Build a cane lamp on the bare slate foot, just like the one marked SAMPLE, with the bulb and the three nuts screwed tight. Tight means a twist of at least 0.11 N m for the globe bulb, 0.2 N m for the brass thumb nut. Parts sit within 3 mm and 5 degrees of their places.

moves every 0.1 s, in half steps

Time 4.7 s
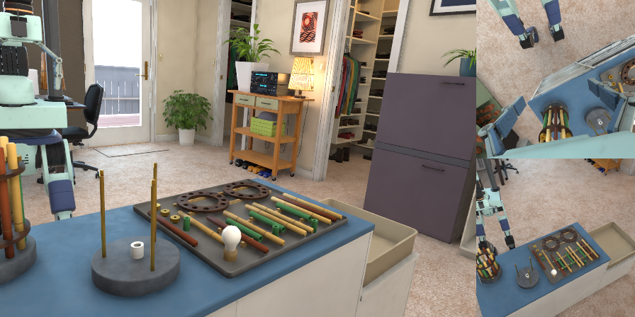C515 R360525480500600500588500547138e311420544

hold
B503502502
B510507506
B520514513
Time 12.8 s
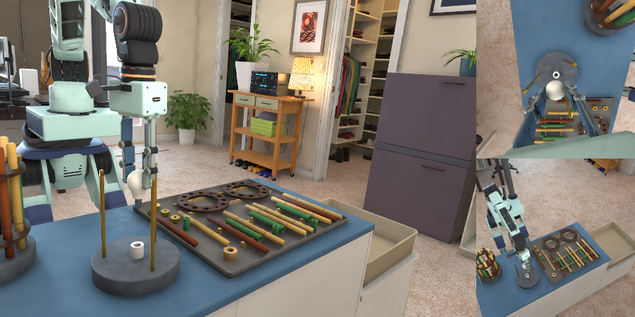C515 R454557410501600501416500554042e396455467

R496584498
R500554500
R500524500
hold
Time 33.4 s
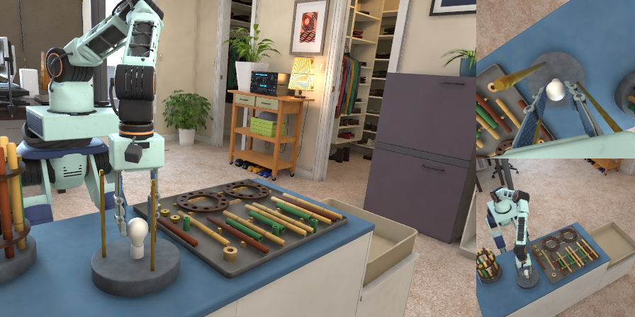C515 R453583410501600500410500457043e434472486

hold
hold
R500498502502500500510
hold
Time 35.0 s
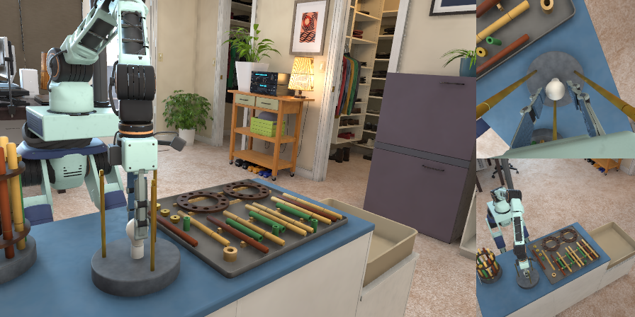C515 R453583410501600500546500411053e424466479

R500500498500388500500
R498500498498390500500
R500500500498390500500
R498500502500388500500
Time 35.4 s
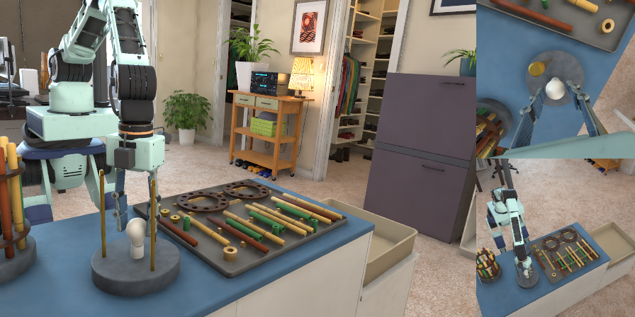C515 R453583410501600500597499476053e418464474

R500500500500390500500
R500500498500390500500
R500500500500390500500
R498500500500390500500
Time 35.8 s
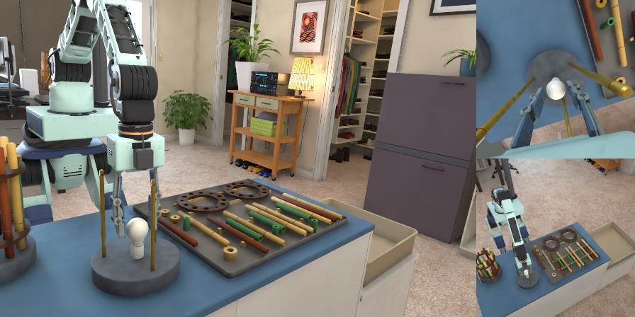C515 R453583410501600501576499565053e412463470

R500500500498390500500
R500502500498390500500
R500502500500390500500
R498500500500392500500
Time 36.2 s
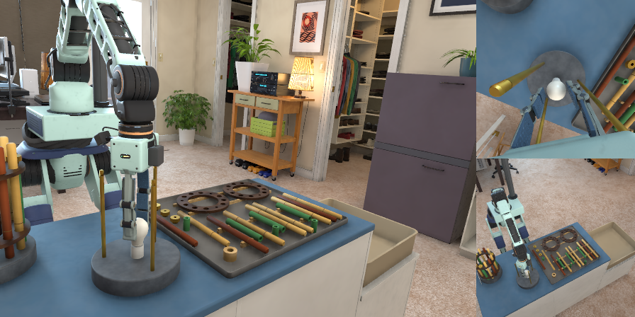C515 R453583410501600500512500599053e406463466

R498500500500390500500
R500500500500390500500
R500502500500390500500
R500502500498390500500
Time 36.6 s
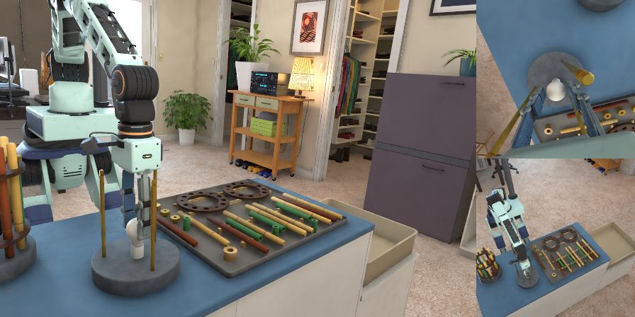C515 R453583410501600501434500575053e400465461

R498500500498414500485
R500500500500460500500
hold
R500500500
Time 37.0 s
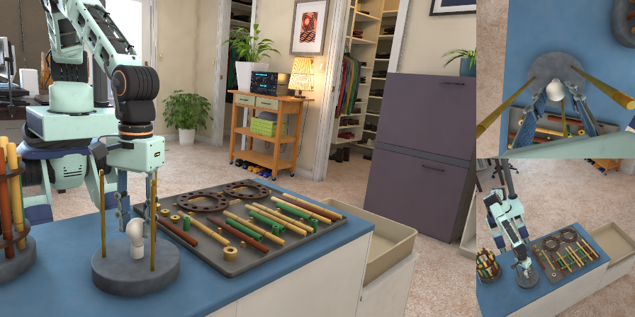C515 R454583410501600500406501534043e397466460

hold
hold
R498500500500526500494
R498500500502570500500
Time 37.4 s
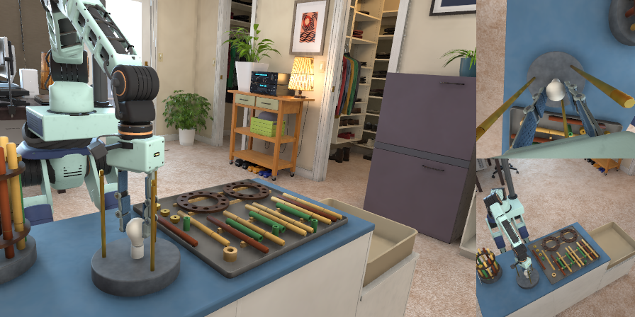C515 R454583410501600500409501541043e398465460

R498500500502602500500
R500500500500610500500
R500500500500610502500
R502500500500612502500
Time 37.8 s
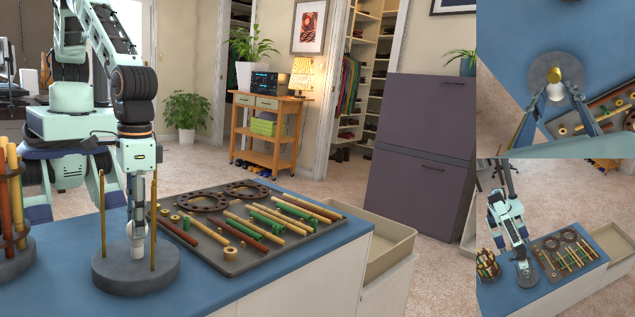C515 R453583410501600500467500594043e403464464

R502500500502610500500
R502500498502610500500
R502500498502610500500e534500521
R502498498500612500500
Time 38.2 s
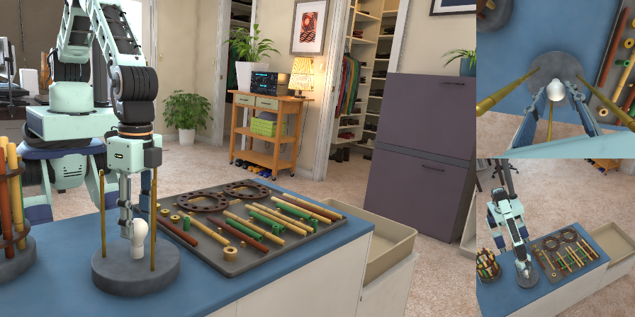C515 R453583411501600501548499588043e410463469

R502498496500612500500
R502498496500610500500
R502498496500612498500
R502498496500610498500
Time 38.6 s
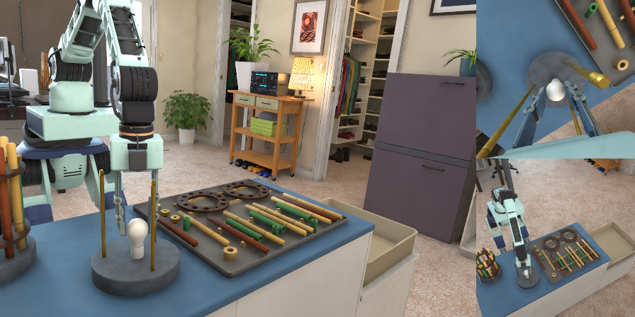C515 R453583411500600501598499522043e416463473

R501498494500610500500
R499498494500610500500
R499498494498610500500
R500498496498614500500
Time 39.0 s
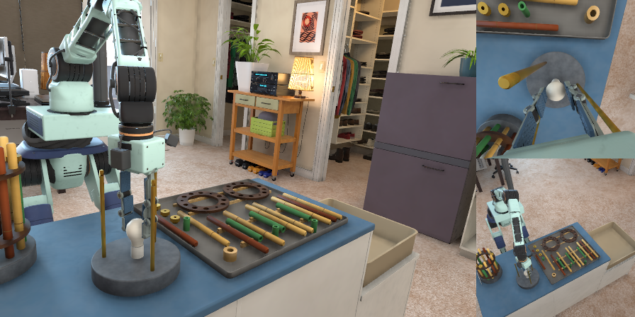C515 R454584410501600501582500443044e422465477

R500500502500456500500
R500500504502408500504
R502500504502450500504
R500500504502492500500
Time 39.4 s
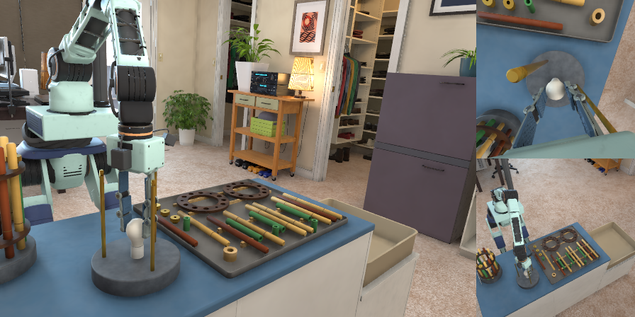C515 R453583410501600501591500459043e420465476

hold
R502500504502512500500
R502500504502530500500
R502500504502532500500
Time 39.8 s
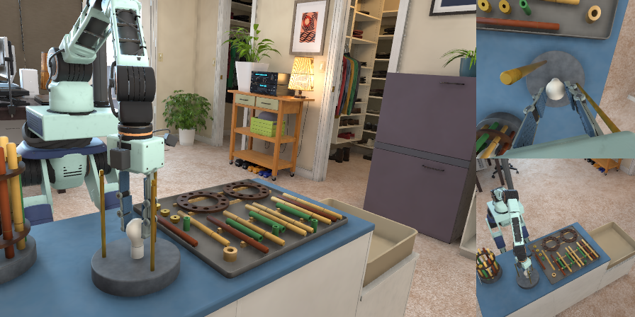C515 R453583410501600501588500453043e421465476

R502500504502518500500
hold
hold
R502500504502510500500
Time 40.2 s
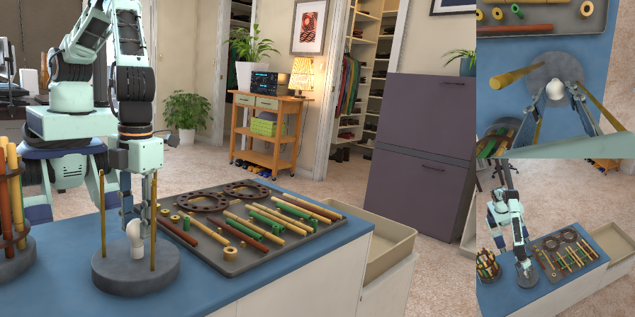C515 R453583410501600501583500444043e421465476

R502500504502516500500
R502500504502512500500
hold
hold
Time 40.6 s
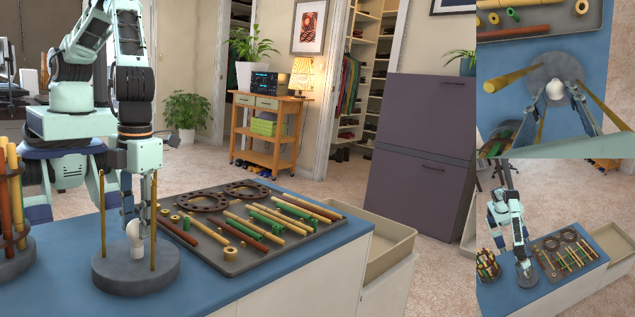C515 R453583410501600501579500439043e421465477

R502500504502502500510
hold
hold
hold
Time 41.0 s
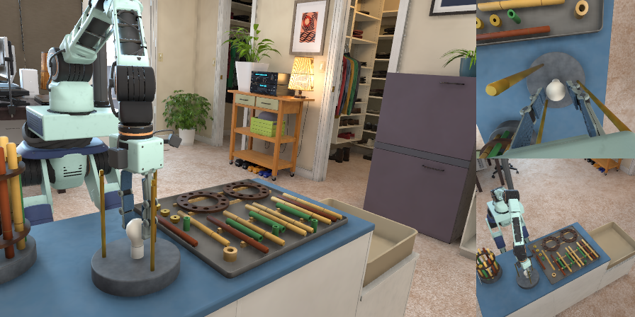C515 R454583411501600502579500438053e422465477

hold
hold
R500480500
R500454500
